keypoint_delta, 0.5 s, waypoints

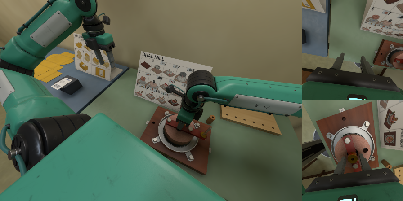R 135 398 211, 0 100 0, 52 0 85, 43. L -206 248 438, 0 100 0, 91 0 -40, 53. Base. Camera 548, 0 76 64, 100 0 0

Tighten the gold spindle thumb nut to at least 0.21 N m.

R500500499509499523493499480 L500500500 B500500500
